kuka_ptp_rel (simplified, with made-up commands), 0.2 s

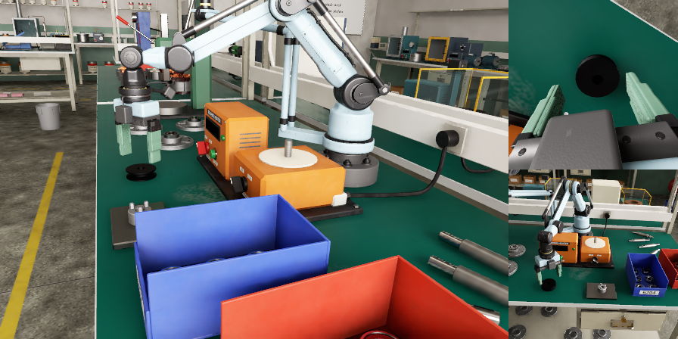R joints 52 44 117 0 90 -52, 307 -389 860, 0 0 -100, 0 -100 0, 86. Camera 888 285 1137, -80 -50 -34, -54 84 3

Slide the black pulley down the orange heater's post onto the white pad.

PTP_REL {A1 0.41, A2 0.63, A3 0.70, A4 0.00, A5 0.00, A6 -0.41}
